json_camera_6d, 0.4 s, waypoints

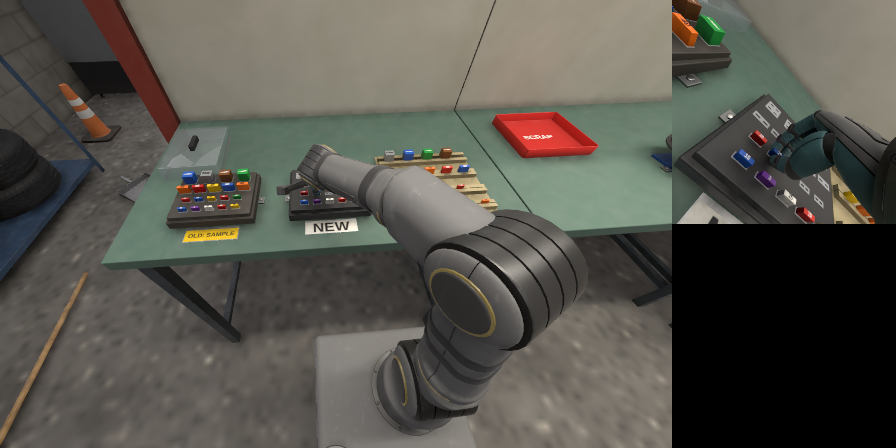R -50 -84 650, -1 54 84, -8 -84 54, 3, tips 13 33 103, 20 48 106, 5 48 105. Base. Camera 504, 0 -62 -78
{"arm": {"position": [-0.050, -0.084, 0.650], "rotation": [-0.997, 0.066, -0.050, -0.082, -0.840, 0.537], "gripper": 0.003, "thumb": [0.013, 0.033, 0.103], "index": [0.020, 0.048, 0.106], "middle": [0.005, 0.048, 0.105]}, "base": [0.000, 0.000, 0.000]}

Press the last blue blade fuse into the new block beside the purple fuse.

{"arm": {"position": [-0.032, -0.102, 0.626], "rotation": [-0.997, 0.066, -0.049, -0.082, -0.840, 0.537], "gripper": 0.013, "thumb": [0.013, 0.027, 0.104], "index": [0.020, 0.053, 0.106], "middle": [0.005, 0.053, 0.105]}, "base": [0.000, 0.000, 0.000]}
